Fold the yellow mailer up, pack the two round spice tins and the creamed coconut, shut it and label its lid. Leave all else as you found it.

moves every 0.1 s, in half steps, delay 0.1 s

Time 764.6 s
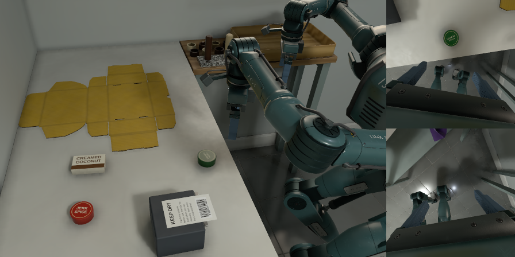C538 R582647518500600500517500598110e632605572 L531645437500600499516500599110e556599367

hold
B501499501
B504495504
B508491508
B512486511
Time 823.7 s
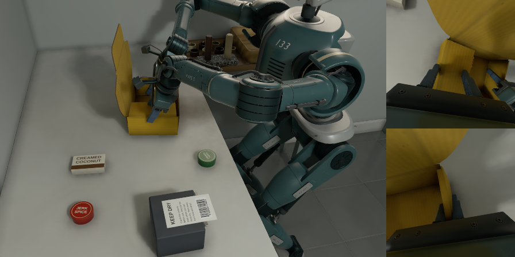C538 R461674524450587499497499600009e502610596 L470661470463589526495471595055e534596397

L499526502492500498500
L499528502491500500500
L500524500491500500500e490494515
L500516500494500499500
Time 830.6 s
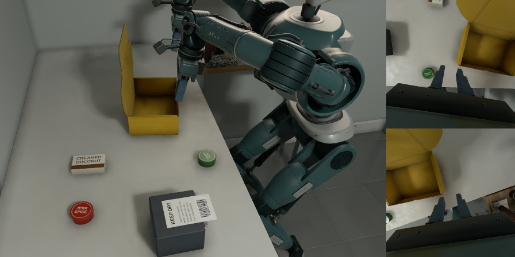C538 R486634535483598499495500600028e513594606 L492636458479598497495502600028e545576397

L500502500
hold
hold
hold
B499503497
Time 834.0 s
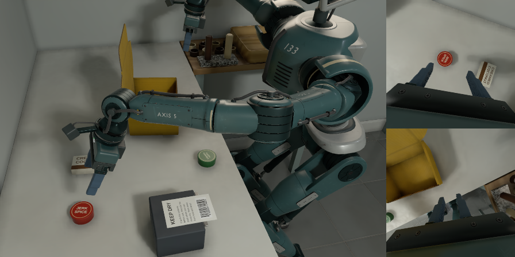C538 R496634536483598501505500600028e531594604 L438654389459591488472500596080e534600386

L476532480
L491510496
hold
hold
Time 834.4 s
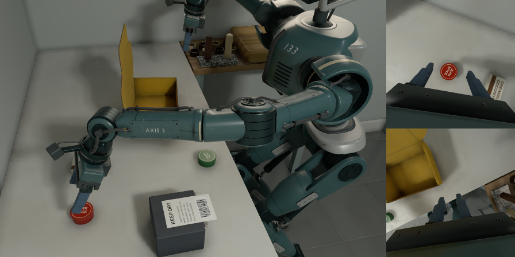C538 R496634536483598501505500600028e531594604 L434660384458590487471500596080e532604388

hold
hold
L501498503
hold
hold
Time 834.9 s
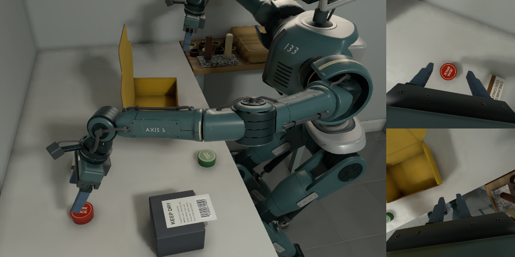C538 R496634536483598501505500600028e531594604 L434660385458590487471500596080e532604388

hold
L502534501
L504566500
L503566499
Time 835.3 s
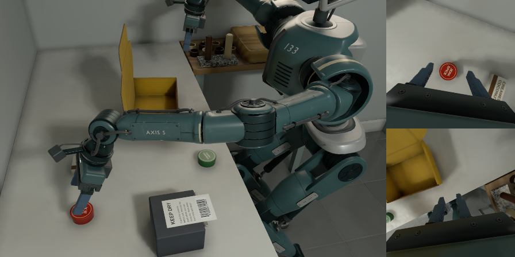C538 R496634536483598501505500600028e531594604 L434667385458590487471500596080e532607387

L502546501e495514502
L501538503
L499534502
L500522500
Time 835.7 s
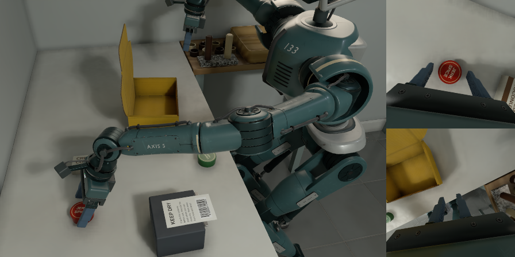C538 R496634536483598501505500600028e531594604 L434676385458590487471500596080e531610388

hold
L501500498
hold
L500500500500500500495
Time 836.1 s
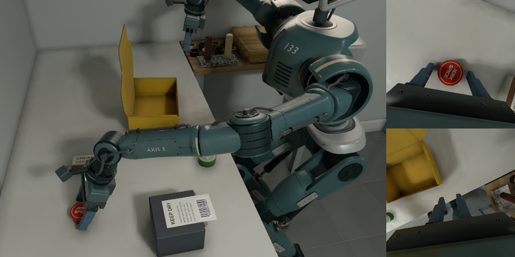C538 R496634536483598501505500600028e531594604 L434677385458590487471500596080e531611388

hold
L500500500500500500495
L500500500500500500495
L500500500
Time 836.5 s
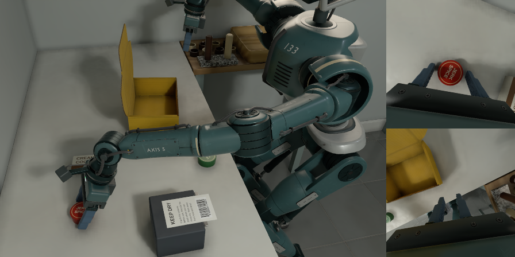C538 R496634536483598501505500600028e531594604 L434677385458590487471500596070e531611388

L500500500500500500495
hold
L500500500500500500495
hold
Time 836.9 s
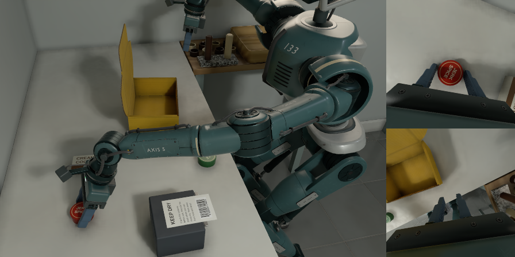C538 R496634536483598501505500600028e531594604 L434677385458590487471500596060e531611388

L500500500500500500495
hold
L500500500500500500495
hold
L500500500500500500495
L500494500
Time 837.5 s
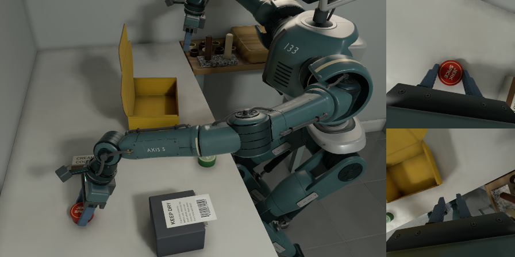C538 R496634536483598501505500600028e531594604 L434677385458590487471500596054e531611388

L500460500
L502424501
L511410510
L523416522e523448484
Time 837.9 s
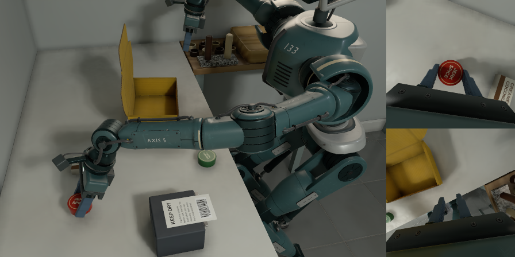C538 R496634536483598501505500600028e531594604 L435664386458590487471500596054e533605386

L543438541502504496500e531450477
L562462561503506495500e538458472
L571480570501506494500
L573488573501506494500
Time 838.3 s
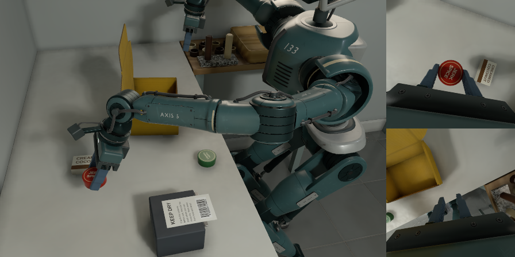C538 R496634536483599501505500600028e531594604 L449653400460591489475500597054e541595380

L573490573503506495500
L573490573503506495500
L573490573501506494500e519478493
L571490574501506494500e514476498
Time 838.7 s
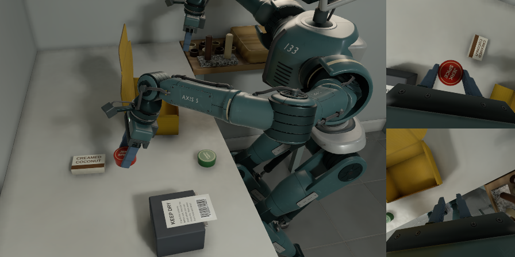C538 R496634536483599501505500600028e531594604 L463651414463592491478500598054e546591377

L569490578503506495500e507480503
L563492581503506495500e499480511
L546496589502508496500e482480527
L526498597501508498500e467480542
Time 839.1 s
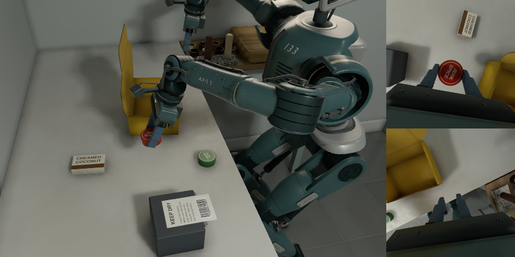C538 R496634536483598501505500600028e531594604 L476649432465594494483500599054e546586380

L509502602500506500500e453484555
L493504601500506500500e448488566
L487506600502506501500e450490571
L486504602501506503500
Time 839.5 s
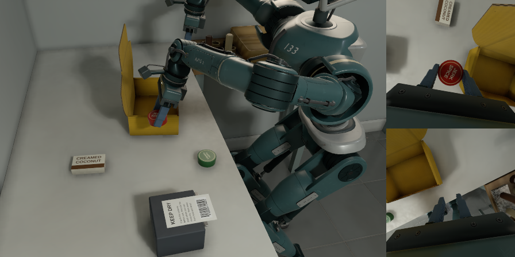C538 R496634536483598501505500600028e531594604 L476650454465594496488500599054e535583394

L486504602501506503500
L487506600501506503500
L485506599501506503500e466502584
L486504593499506502500e473502583
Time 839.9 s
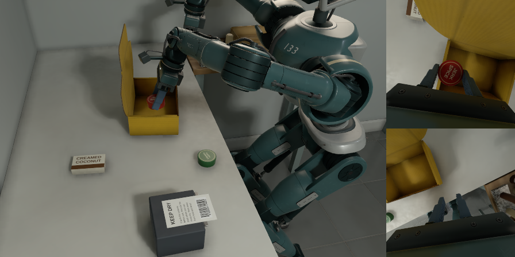C538 R496634536483598501505500600028e531594604 L473651476463593497492500600054e526583412

L492502558499504502500e485504550
Le496502513
L500500500
L501500498
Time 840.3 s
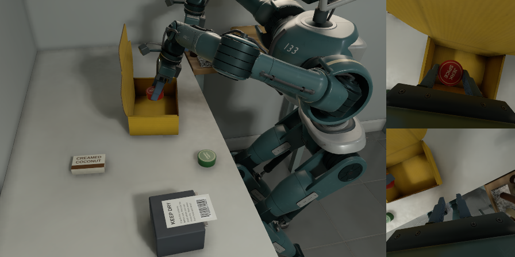C538 R496634536483598501505500600028e531594604 L472652484463593498494500600054e524584419

L496504500
L470522497
L444544495
L447562494
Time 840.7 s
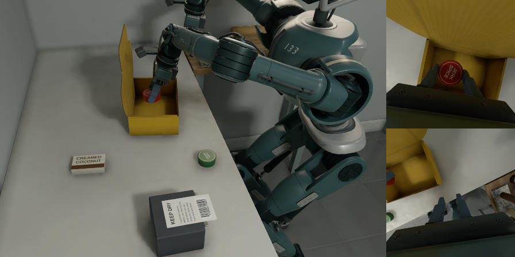C538 R496634536483598501505500600028e531594604 L466657483463593497494500600054e522588420

L464570496e484540515
L483566498e489532510
L494558499e490530506
L500548500e494522504
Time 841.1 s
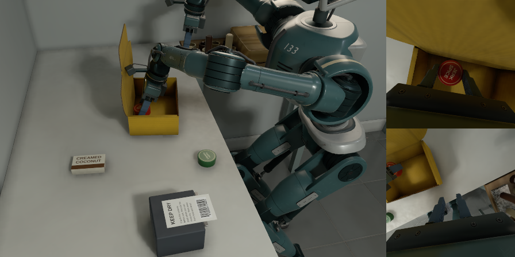C538 R496634536483598501505500600028e531594604 L461671483463593497494500600054e519596423

L502536501
L500520500
L500506500
hold
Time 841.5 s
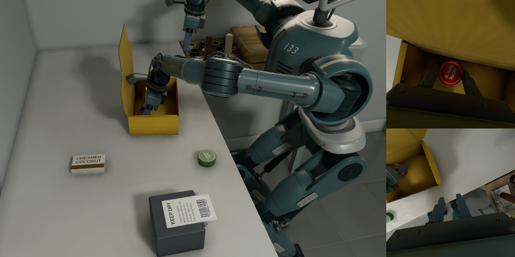C538 R496634536483598501505500600028e531594604 L461676483462593498494500600054e518599424

hold
L500500500500500500518
hold
hold
hold
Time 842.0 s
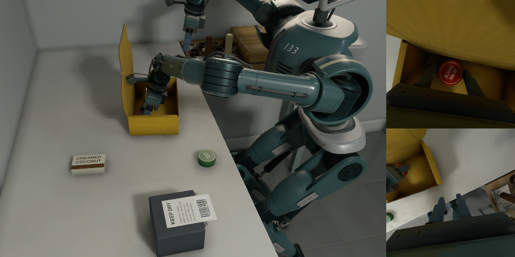C538 R496634536483598501505500600028e531594604 L461676483462593498494500600072e518599424

hold
hold
L503482499
L507446499
L515420501
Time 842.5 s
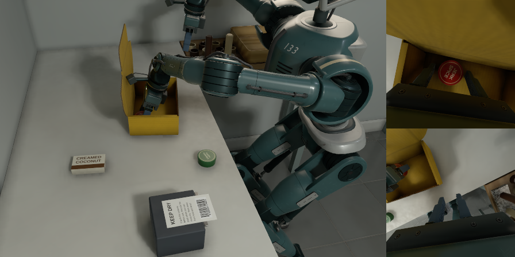C538 R496634536483599501505500600028e531594604 L461673483462593498494500600072e519596422

L528414502e520446487
L538416499e525444481
L547420490501502498500e527448471
L557442470500502496500
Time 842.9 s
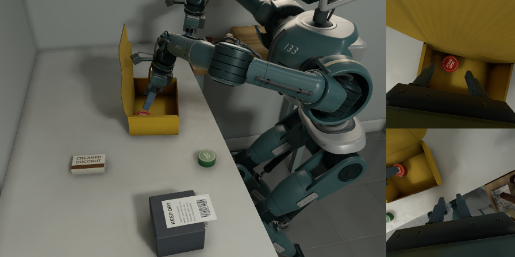C538 R496634536483599501505500600028e531594604 L468654483462593498494500600072e524584418

L564474446499502493500
L566498432500504491500
L567508426500504491500
L568512424500504491500e543498421
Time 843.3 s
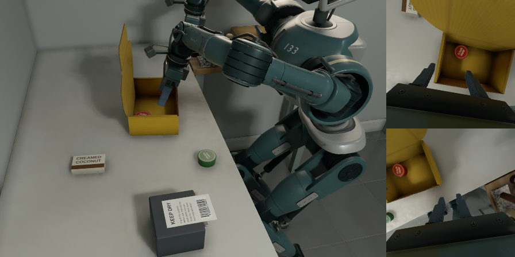C538 R496634536483599501505500600028e531594604 L482649471467594499497500600072e531581401

L568514424500504491500
L568512424500504491500
L568512424500502491500
L567512426500502491500
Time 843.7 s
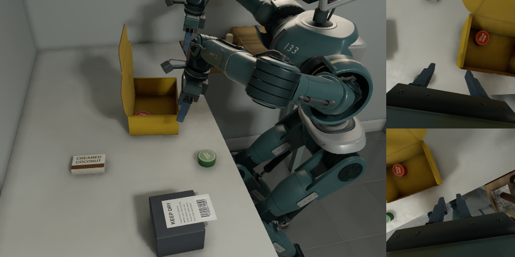C538 R496634536483599501505500600028e531594604 L499651452473596500500500600072e543583384

L565512425498504490500e569518431
L560524431498504490500
L548546447
L529546467500502496500
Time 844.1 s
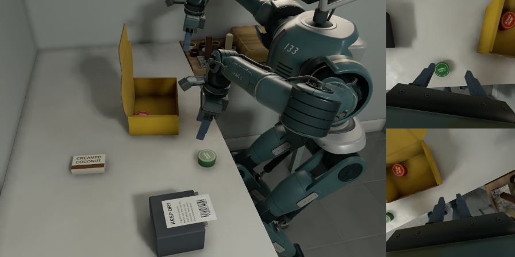C538 R496634536483598501505500600028e531594604 L512657438478598501502500600072e556589371

L511522486
hold
L500500500
hold
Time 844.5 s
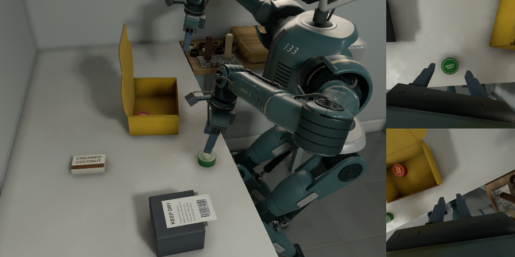C538 R496634536483598501505500600028e531594604 L514660436479598501503500600072e558591369

L500520500500500500507
L501552503
L501564503
L499552502e480516508
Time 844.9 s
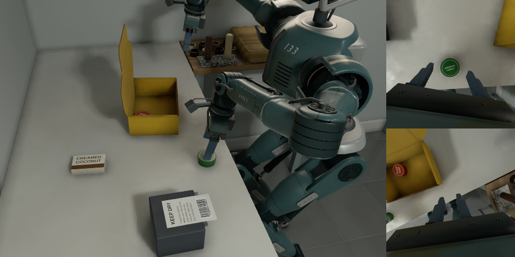C538 R496634536483598501505500600028e531594604 L514669436480598501503500600079e555595369

L500542500e485510508
L500536500
L500528500
hold
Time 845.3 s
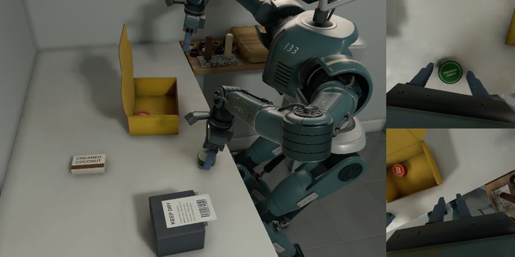C538 R496634536483598501505500600028e531594604 L514677436479598501503500600079e552597370

L500502500
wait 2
L500500500500500500495
hold
L500500500500498500495
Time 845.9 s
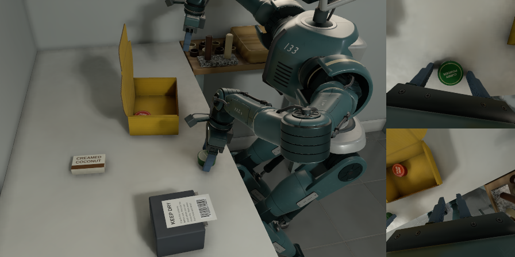C538 R496634536483598501505500600028e531594604 L514677436479598501503500600074e552598370

L500500500500500500495
L500500500500500500495
L500500500500500500495
L500500500500500500495
